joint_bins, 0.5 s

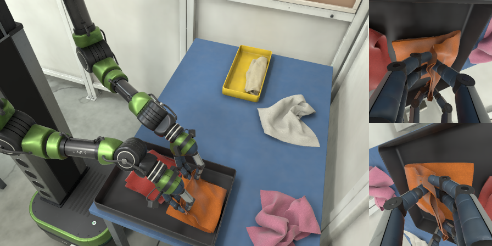R joints -12 4 90 -30 -31 -145, 644 -146 66, 45 -1 -89, -89 10 -45, 0, tips 0 -7 145, 12 4 146, -12 5 148. L joints -27 9 83 -33 -28 -130, 632 -38 68, 44 -25 -86, 89 1 45, 0, tips 0 7 146, 12 -6 148, -12 -5 147. Torso joints 680. Base. Camera 790 -508 892, -25 61 -75, 93 38 0

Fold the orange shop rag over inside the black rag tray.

128 116 120 90 159 169 0 128 128 128 128 128 128 128 128 128 120 120 117 56 138 196 0 128 128 128 128 128 128 128 128 128 128 128 128 128
